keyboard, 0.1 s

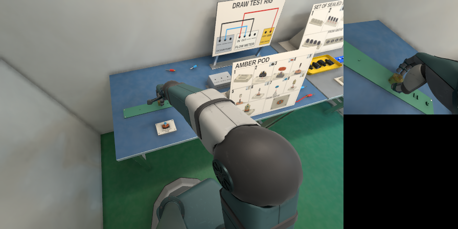R -60 581 417, -10 99 -1, -23 -1 97, 35, tips 15 22 124, 24 71 126, 6 72 125. Base. Head 64 60. Camera 625, 0 87 49, 100 0 0

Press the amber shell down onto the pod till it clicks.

> f1
